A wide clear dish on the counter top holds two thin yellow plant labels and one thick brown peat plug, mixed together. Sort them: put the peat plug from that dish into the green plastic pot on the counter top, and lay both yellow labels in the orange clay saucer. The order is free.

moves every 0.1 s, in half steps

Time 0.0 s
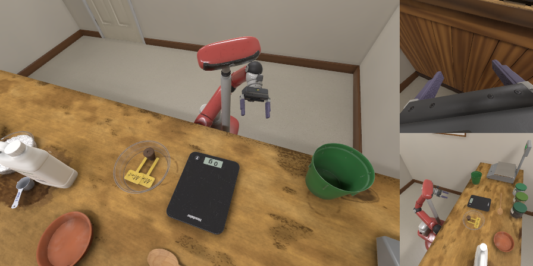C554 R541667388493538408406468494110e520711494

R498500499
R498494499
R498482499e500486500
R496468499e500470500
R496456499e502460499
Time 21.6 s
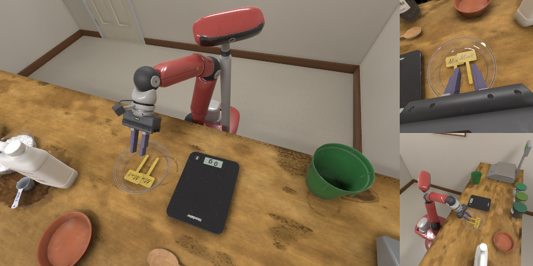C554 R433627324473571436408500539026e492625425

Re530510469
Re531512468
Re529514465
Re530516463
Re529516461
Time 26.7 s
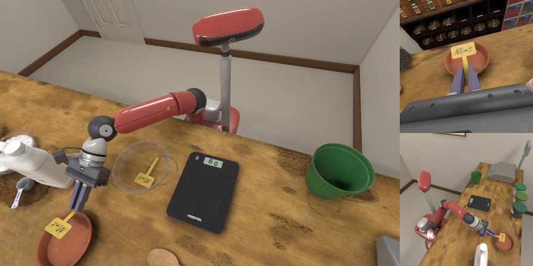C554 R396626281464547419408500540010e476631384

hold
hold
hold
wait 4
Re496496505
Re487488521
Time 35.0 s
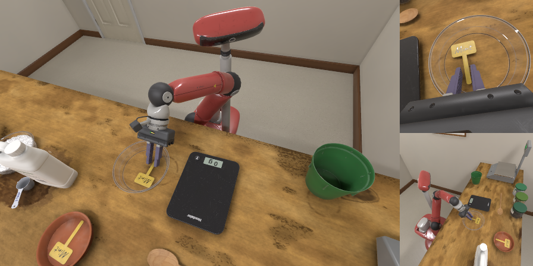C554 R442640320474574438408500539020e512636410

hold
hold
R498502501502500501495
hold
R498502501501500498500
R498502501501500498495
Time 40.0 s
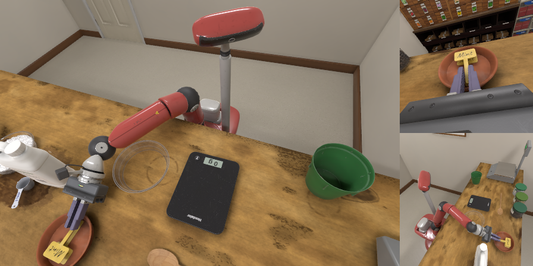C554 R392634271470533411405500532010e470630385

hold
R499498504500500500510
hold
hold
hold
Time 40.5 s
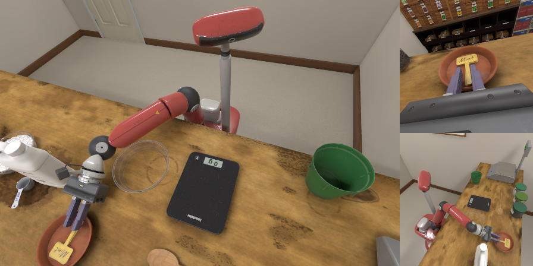C554 R392634271470533411405500532020e470629385

hold
hold
R501482511498500501500
R504462520496500501540e497490522
R512446543496500501540
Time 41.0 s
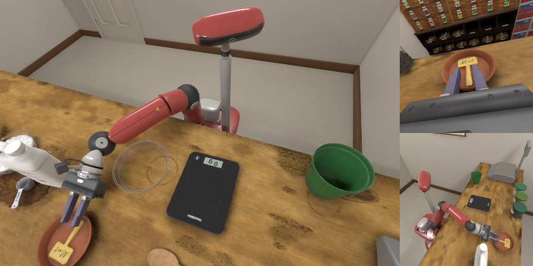C554 R393629274470531410405500532034e469628388

R519442560498500501537
R521452563
R517466555e494480569
R514476550e493484565
R511480545e502490549
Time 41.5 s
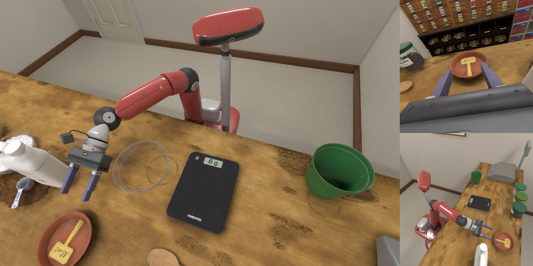C554 R398619289470530410405500532064e470623406

R510484535e512496529
R506488523e510500514
R501494511498500499500e505500504
hold
hold
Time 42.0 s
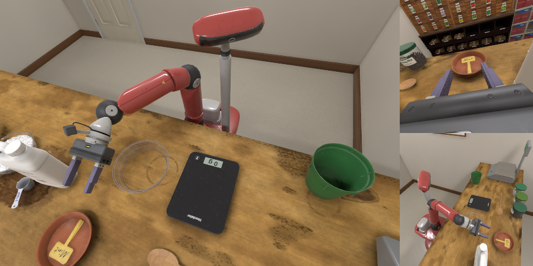C554 R399617293470530410405500532064e471622410

hold
hold
hold
hold
hold
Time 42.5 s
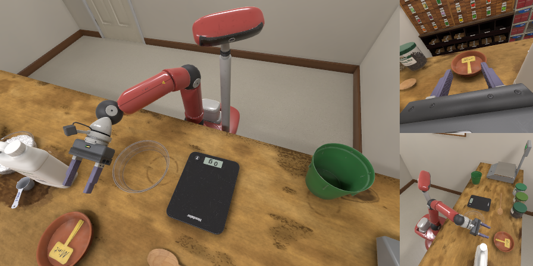C554 R399617293470530410405500532064e471622410

hold
hold
hold
hold
hold
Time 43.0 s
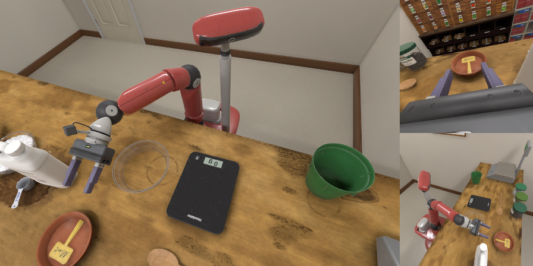C554 R399617293470530410405500532064e471622410

done
